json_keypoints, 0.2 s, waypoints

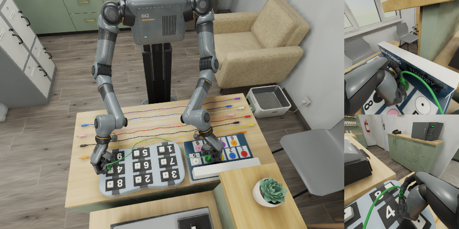R 712 -327 87, 43 32 -84, 50 -86 -8, 1, tips 17 33 108, 25 56 109, 6 45 63, -14 43 57. L 739 145 81, 37 -25 -90, -45 -89 6, 1, tips 17 -33 108, 25 -56 108, 6 -45 63, -14 -43 56. Base. Camera 1006 -110 945, -53 12 -84, 18 98 3
{"right": {"points": [661.1, -365.8, 188.7, 707.0, -318.0, 88.2, 717.4, -335.9, 86.6], "thumb": [17.0, 33.4, 107.7], "index": [24.8, 56.2, 108.6], "middle": [5.6, 45.1, 63.0], "ring": [-13.6, 43.1, 56.5]}, "left": {"points": [695.0, 175.0, 188.7, 734.4, 136.0, 81.7, 743.9, 154.8, 80.4], "thumb": [17.3, -32.7, 108.1], "index": [24.7, -55.6, 108.2], "middle": [5.6, -45.0, 62.9], "ring": [-13.6, -43.3, 56.4]}, "base": [0.0, 0.0, 0.000]}

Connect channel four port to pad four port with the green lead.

{"right": {"points": [661.3, -367.0, 182.1, 707.3, -318.3, 82.1, 717.4, -335.5, 80.3], "thumb": [20.8, 52.4, 97.8], "index": [23.8, 38.3, 94.7], "middle": [5.6, 45.1, 62.9], "ring": [-13.6, 43.0, 56.6]}, "left": {"points": [693.0, 177.8, 181.7, 734.3, 138.4, 75.7, 743.2, 156.3, 74.4], "thumb": [21.2, -52.6, 97.9], "index": [23.7, -38.6, 96.1], "middle": [5.6, -45.0, 62.8], "ring": [-13.6, -43.3, 56.5]}}
